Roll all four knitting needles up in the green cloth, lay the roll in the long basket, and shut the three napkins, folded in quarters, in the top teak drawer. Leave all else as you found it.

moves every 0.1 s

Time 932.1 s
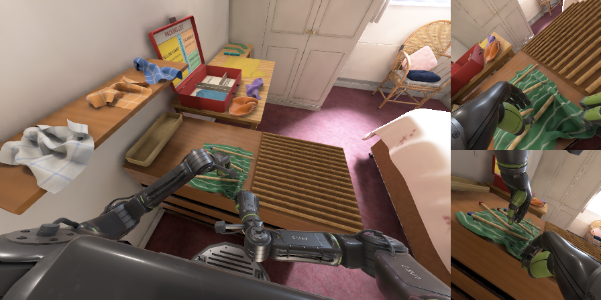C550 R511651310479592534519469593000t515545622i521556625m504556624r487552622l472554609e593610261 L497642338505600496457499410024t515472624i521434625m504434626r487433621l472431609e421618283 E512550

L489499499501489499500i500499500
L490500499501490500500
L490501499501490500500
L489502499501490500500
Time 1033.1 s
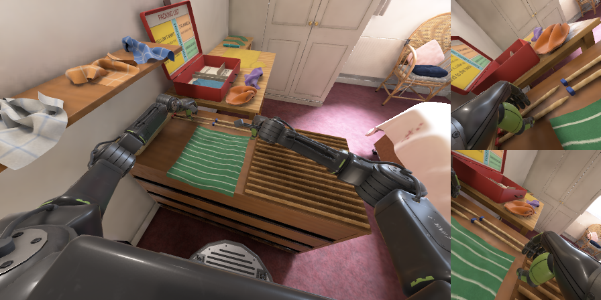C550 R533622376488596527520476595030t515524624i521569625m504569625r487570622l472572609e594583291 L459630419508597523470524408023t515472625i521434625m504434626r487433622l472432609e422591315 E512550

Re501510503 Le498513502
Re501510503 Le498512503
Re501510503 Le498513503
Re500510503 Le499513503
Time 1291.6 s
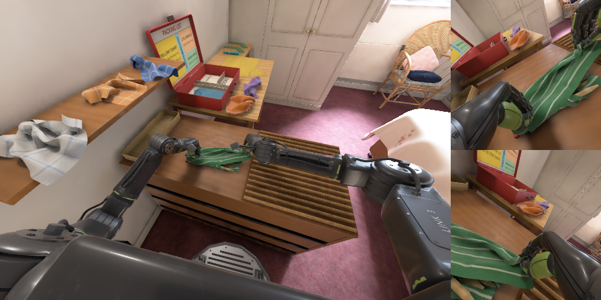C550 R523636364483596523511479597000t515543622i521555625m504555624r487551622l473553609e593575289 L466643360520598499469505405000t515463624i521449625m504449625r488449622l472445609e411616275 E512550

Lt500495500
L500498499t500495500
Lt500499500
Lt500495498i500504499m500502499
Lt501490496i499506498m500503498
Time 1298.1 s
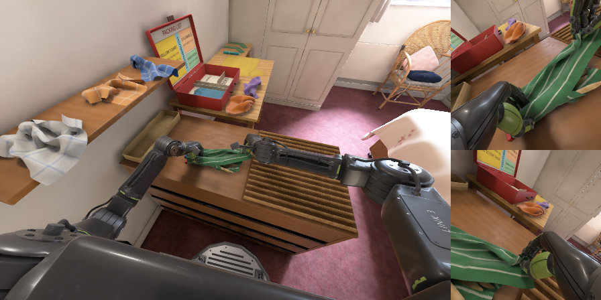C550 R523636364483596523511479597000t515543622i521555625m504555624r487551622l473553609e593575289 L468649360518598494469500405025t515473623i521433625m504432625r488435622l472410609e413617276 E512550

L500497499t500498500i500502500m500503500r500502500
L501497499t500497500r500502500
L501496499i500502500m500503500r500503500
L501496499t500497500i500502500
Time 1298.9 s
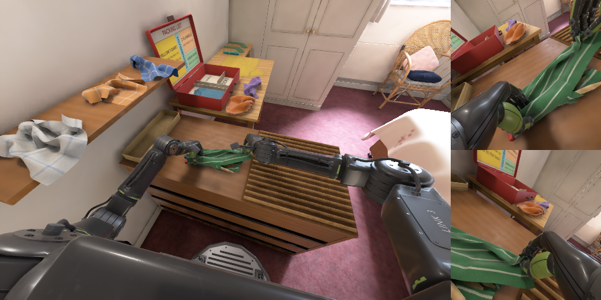C550 R523636364483596523511479597000t515543622i521555625m504555624r487551622l473553609e593575289 L468648360518598494469500405015t516468623i520438625m504438625r488440622l472410609e413617276 E512550

L501498500t500497500i500502500m500502500
Lt500497499i500502499m500502499r500502500
Li500502499m500502499r500502500
Lt500498499i500502500m500502500r500503500
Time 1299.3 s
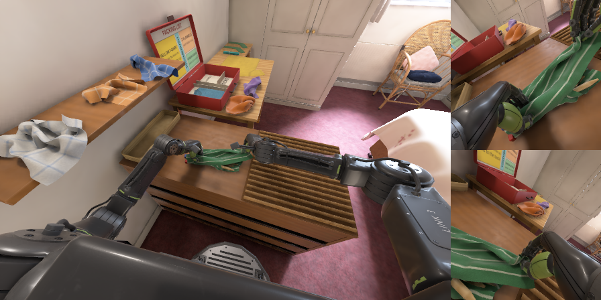C550 R523636364483596523511479597000t515543622i521555625m504555624r487551622l473553609e593575289 L468647360518598494469500405011t516466623i520440624m504440624r488442622l472410609e413617276 E512550

hold
hold
Lt500498500
hold
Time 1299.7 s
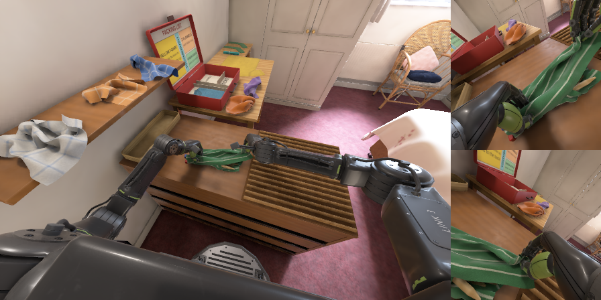C550 R523636364483596523511479597000t515543622i521555625m504555624r487551622l473553609e593575289 L468647360518598494469500405010t516466623i520441625m504441625r488443622l472410609e413617276 E512550

Li500501500m500501500
L500498499t500497500r500502500
L500497499m500501500
Li500501500m500501500r500503499
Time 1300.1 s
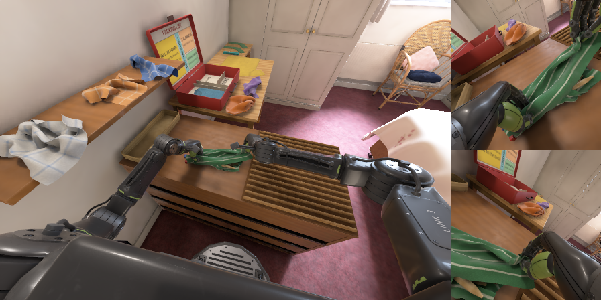C550 R523636364483596523511479597000t515543622i521555625m504555624r487551622l473553609e593575289 L468647360518598494469500405008t516465623i520442625m504442625r488444622l472410609e413616276 E512550

L501497499t500497499i500502500m500502500
L501497500
L500496500t500497499r500502500
Li500502499
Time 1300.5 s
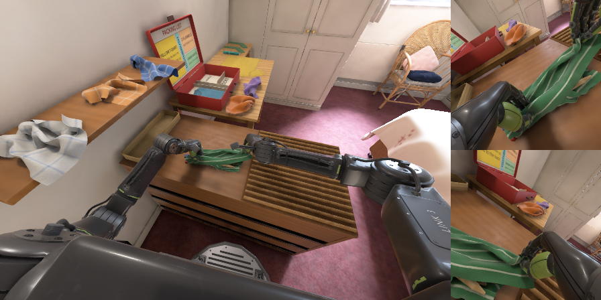C550 R523636364483596523511479597000t515543622i521555625m504555624r487551622l473553609e593575289 L468646360518598494469500405005t516463623i520443625m504444625r488446622l472410609e413616277 E512550

L501496499m500501500
L501496499r500501500
L501496500
L500496500
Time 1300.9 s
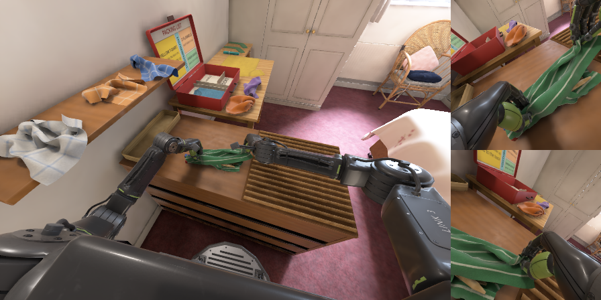C550 R523636364483596523511479597000t515543622i521555625m504555624r487551622l473553609e593575289 L468645360518598494469500405002t516462623i520445624m504445625r488447622l472410609e413616277 E512550

L500496500
L500496500
L500495500
L500495500
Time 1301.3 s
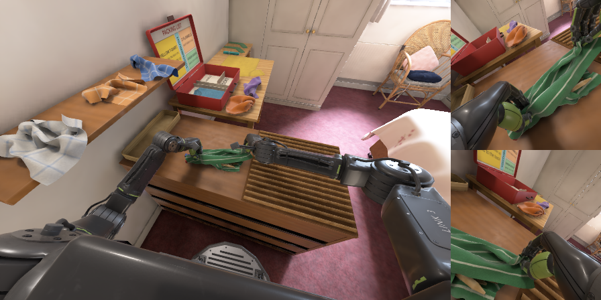C550 R523636364483596523511479597000t515543622i521555625m504555624r487551622l473553609e593575289 L468644360518598494469500405002t516462623i520445624m504445625r488447622l472410609e413616278 E512550

L501495500
L501496499
L500496499
L500496500
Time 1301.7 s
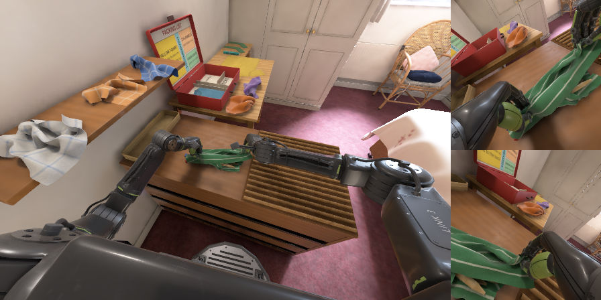C550 R523636364483596523511479597000t515543622i521555625m504555624r487551622l473553609e593575289 L468642361518598494469500405002t516462623i520445624m504445625r488447622l472410609e413615278 E512550

hold
L500498499
L500498499
hold
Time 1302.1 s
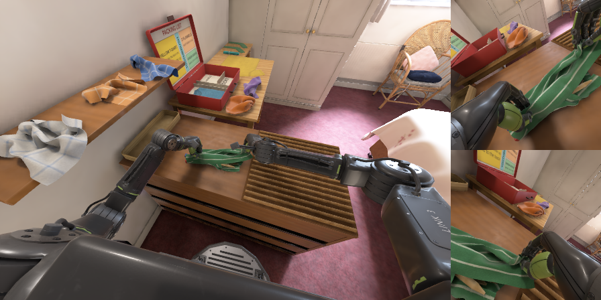C550 R523636364483596523511479597000t515543622i521555625m504555624r487551622l473553609e593575289 L467642361518598494469500405002t516462622i520445624m504445625r488447622l472410609e413615279 E512550

hold
hold
L501497500t500498499i500501500m500501499
R500499499500501500500t501509497i499492497 L500495500501500499500t500494498i500503499m500502499
R500498500m500498500e498496502 L500493501502500499500
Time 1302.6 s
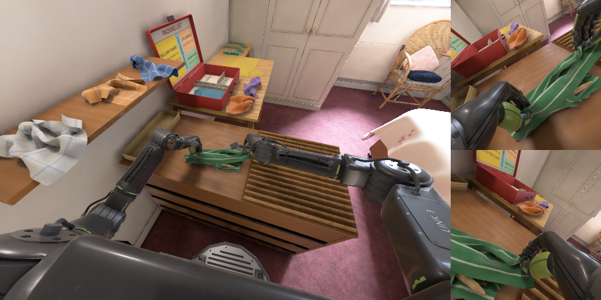C550 R523636364483596523511479597000t515543622i521555625m504555624r487551622l473553609e592575289 L467641361519598495469501405000t516460622i520446624m504446624r488447622l472410609e412615279 E512550

R500498500500501500500t501508497i499493497 L499492501
R500498500500501500500r500499500 L500492502502500500500t500496499
R500499499500501500500 L500492502502500499500
R500497500500502500500 L500492502502500499500r500501500
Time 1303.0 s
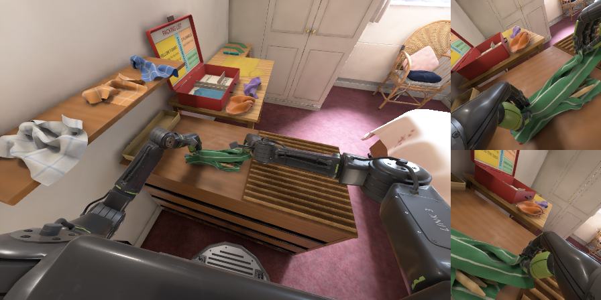C550 R523636364484596523513479597000t515543622i521555625m504554625r487550622l473553609e592575289 L467639362519598497469503405000t516459622i521445624m504446624r488447622l472410609e412615279 E512550

Ri500492498 L499492503502500500500t500496499i500503499
R500498500500502500500 L499493504503500500500m500501500
R500498501500502500500 L500493506503500499500i500504499
R500497501500502500500l500499500 L501493508503500499500t500495499
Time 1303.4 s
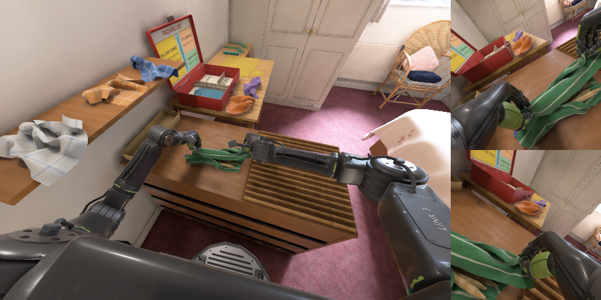C550 R523636365485596523516479597000t515543622i522554626m504554625r487550622l473552609e591575290 L467636365520598501469508405000t516459622i521445624m504447624r488448622l472410609e412614280 E512550

R500497501500503500500 L501493510503500499500r500501500
R499497502499503500500 L500494510503500499500t500495498m500502500
R499497502499503500500 L500493511503500499500t500495498i500505499
R500497503500503500500 L501495512503500499500r500501500
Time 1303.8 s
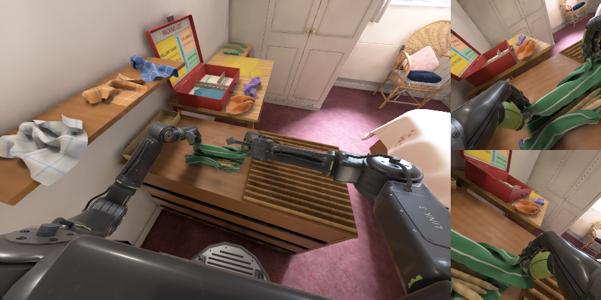C550 R523635366486596523520480596000t515543622i522554626m504554625r487550622l473552609e589575291 L467633371522597505469512406000t516459622i521445625m504448625r488449622l472410609e413613282 E512550

R500498502500503500500 L502497512t500494498
R500499502499503501500 L502498512502500499500i499505498m500502499
R501500502499504501500 L502499512r500501500
R501500502500504500500 L503501513502500500500i500506498
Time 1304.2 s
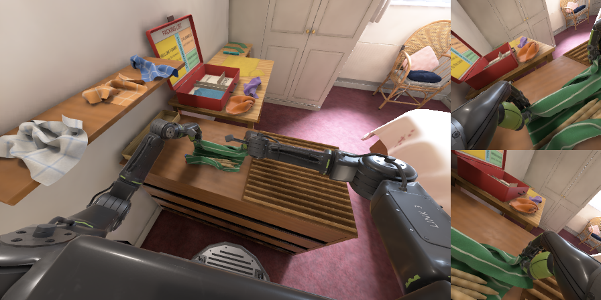C550 R523635367486596522525482595000t515543622i522554626m504554625r487550622l473552609e587575292 L468634376523597507469515406000t515459622i521445625m504448624r488450622l472410609e415613285 E512550

R500500502500503500500 L503502514502500500500
R501500503499503500500 L502503513502500500500
R501500503499503500500 L502502513
R501500502500502500500 L502501510
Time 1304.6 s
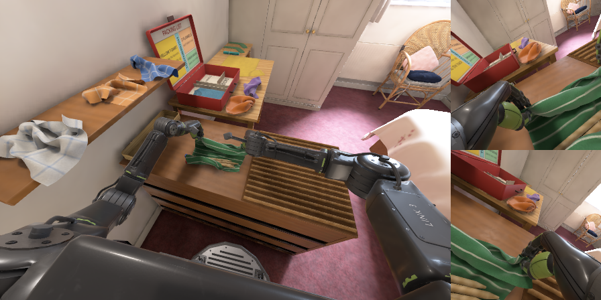C550 R523635369487597522529483594000t515543622i522554626m504554625r487550622l473552609e585576293 L468635382523597509469516406000t516459622i522446625m504448624r488451622l472410609e418612289 E512550

R501500500500502500500 L503500507501500500500
L502500503
R500499499
hold
hold
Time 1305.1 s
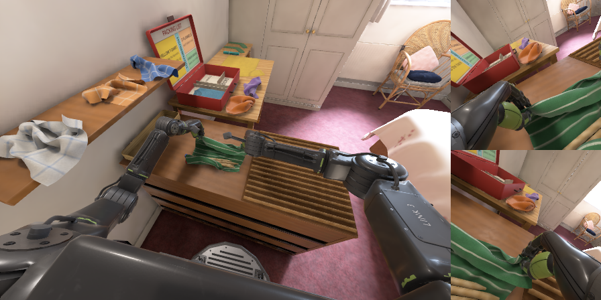C550 R523636369488597522531483594000t515543622i522554626m504554625r487550622l473552609e584576293 L469636384523597510469517407000t516459622i522446625m504448624r488451622l472410609e419611290 E512550

hold
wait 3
R499495495501500500500 L498496495501500499500
R496493490502500500500 L495493490502500499500
R494491486503500500500e503497500 L493491486503500499500
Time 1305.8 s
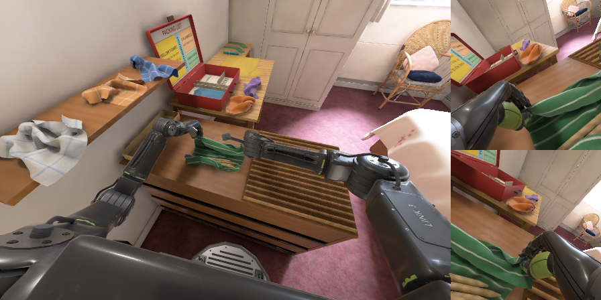C550 R522635367488596523531481593000t515543622i522554626m504554625r487550622l473552609e584576292 L468635382524596511469519407000t516459622i522446625m504448624r488451622l472410609e417612288 E512550

R494491484503500499500 L492490485503500499500
R494492483503500499500 L491492484503500499500
R493495482503500499500 L492494483504500499500
R493498481504500498500 L492497482504500499500
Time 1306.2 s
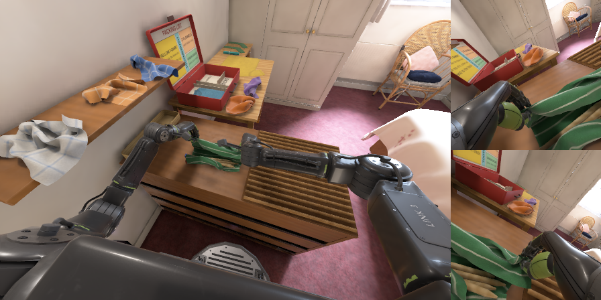C550 R518631360489595529530476592000t515543622i522554626m504554625r487550622l473552609e586576292 L464631375526595517470525408000t516459622i522446625m504448624r488451622l472410609e412613281 E512550

R492499480504500498500 L491499481503500499500
R492500479504500499500e498504499 L491499480504500499500
R492500479504500499500e497504500 L491499479504500499500
R492500478504500499500e496505500 L492499478504501498500
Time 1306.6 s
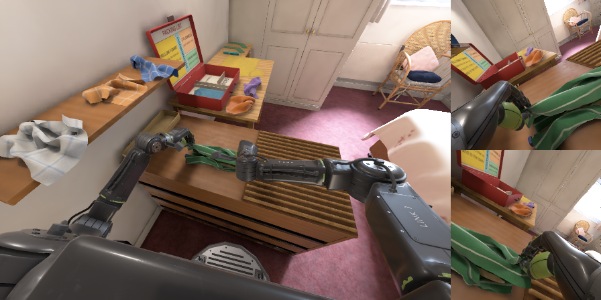C550 R515631352491594534530470590000t515543622i522554626m504554625r487550622l473552609e585578292 L460631368527594522470530409000t516459622i522446625m504448624r488451622l472410609e406615271 E512550

R491500477504500499500 L492499478505501498500
R492499478505500498500 L492499478505500499500
R493500479505500498500 L492500479504500499500
R493501480504500498500 L493501479504500499500
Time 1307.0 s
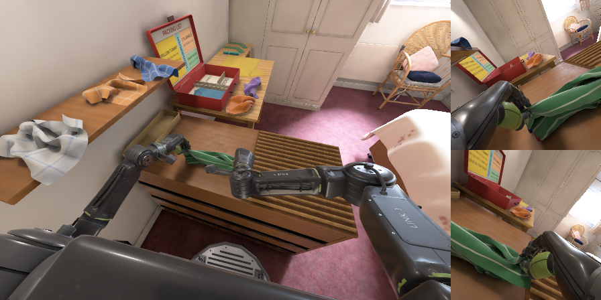C550 R512631343493591541529463588000t515543622i522554626m504554625r487550622l473552609e583582291 L456631359529591528471537412000t516459622i522446625m504448624r488451622l472410609e401615259 E512550

R493502481504500499500 L493502480504500499500
R494503481505500499500e492507500 L493503480505500498500
R494505481505500498500 L494504480505500498500
R494505483505500498500 L495506481504500499500
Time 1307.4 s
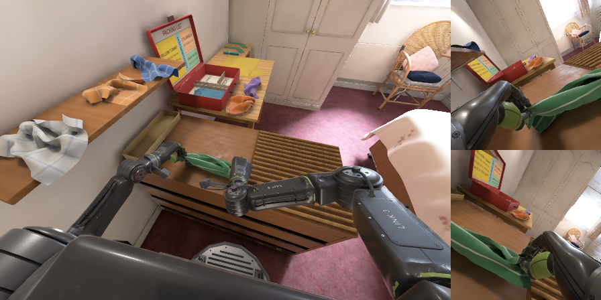C550 R508633335496588548528455585000t515543622i522554626m504554625r487550622l473552609e579585291 L453633350532588536472545415000t516459622i522446625m504448624r488451622l472410609e398614247 E512550

R495507483504500499500 L494506482504500499500
R496508484504500499500 L494507483504500499500
R495507485504500499500 L496507483504500499500
R495508485504500499500e494519490 L496508484504500499500
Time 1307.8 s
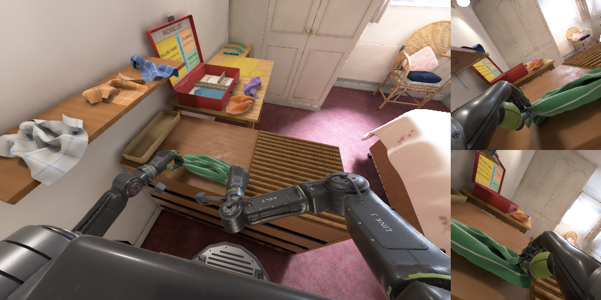C550 R506636328497585553527450582000t515543622i522554626m504554625r487550622l473552609e576590290 L450636343533585541473550418000t516459622i522446625m504448624r488451622l472410609e396611237 E512550

R496509486503500498500e496524485 L496509486504500499500
R497510487503500498500e497524484 L496510487503500499500
R497510487504500499500e497522485 L497510487503500499500
R497508489503500500500e497517487 L497508489503500499500
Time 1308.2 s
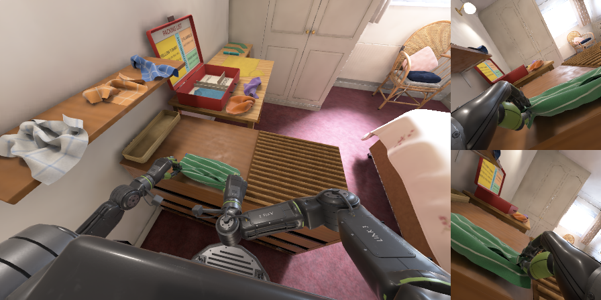C550 R504641323499582557526445579000t515543622i522554626m504554625r487550622l473552609e574600283 L448641338535582545474555421000t516459622i522446625m504448624r488451622l472410609e394608230 E512550

R498506492502500500500e498512490 L498506492
R499503496e499507494 L500503496
L501501499
hold
